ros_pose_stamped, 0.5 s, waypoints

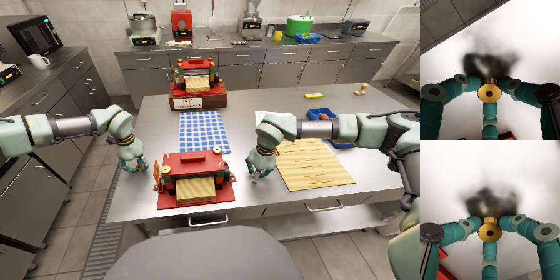R 447 -232 14, 0 0 -100, -87 -50 0, 25, tips 0 -20 146, 18 10 146, -18 10 146. L 546 227 14, 0 1 -100, 100 2 0, 24, tips 0 20 146, 18 -10 146, -17 -10 146. Base. Head -7 45. Camera 107 -10 571, 70 -9 -71, -12 -99 0
right_pose: {position: {x: 0.4474, y: -0.2320, z: 0.0142}, orientation: {x: -0.865, y: 0.502, z: 0.000, w: 0.002}}
right_gripper: {position: 0.0246}
right_thumb: {thumb_x: 0.0000, thumb_y: -0.0200, thumb_z: 0.1460}
right_index: {index_x: 0.0178, index_y: 0.0101, index_z: 0.1459}
right_middle: {middle_x: -0.0177, middle_y: 0.0102, middle_z: 0.1460}
left_pose: {position: {x: 0.5458, y: 0.2268, z: 0.0144}, orientation: {x: -0.698, y: -0.716, z: -0.003, w: 0.001}}
left_gripper: {position: 0.0241}
left_thumb: {thumb_x: 0.0000, thumb_y: 0.0197, thumb_z: 0.1463}
left_index: {index_x: 0.0176, index_y: -0.0101, index_z: 0.1462}
left_middle: {middle_x: -0.0175, middle_y: -0.0100, middle_z: 0.1461}
base: {forward: 0.0000, left: 0.0000, turn_left: 0.000}
head: {pan: -0.121, tilt: 0.778}

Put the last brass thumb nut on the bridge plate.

right_pose: {position: {x: 0.4480, y: -0.2321, z: 0.0571}, orientation: {x: -0.920, y: 0.393, z: 0.001, w: 0.001}}
right_gripper: {position: 0.0089}
right_thumb: {thumb_x: 0.0000, thumb_y: -0.0078, thumb_z: 0.1408}
right_index: {index_x: 0.0034, index_y: 0.0016, index_z: 0.1385}
right_middle: {middle_x: -0.0033, middle_y: 0.0017, middle_z: 0.1386}
left_pose: {position: {x: 0.5467, y: 0.2267, z: 0.0779}, orientation: {x: -0.588, y: -0.809, z: -0.001, w: 0.003}}
left_gripper: {position: 0.0085}
left_thumb: {thumb_x: 0.0000, thumb_y: 0.0070, thumb_z: 0.1401}
left_index: {index_x: 0.0024, index_y: -0.0017, index_z: 0.1380}
left_middle: {middle_x: -0.0021, middle_y: -0.0012, middle_z: 0.1379}
base: {forward: 0.0000, left: 0.0001, turn_left: 0.000}
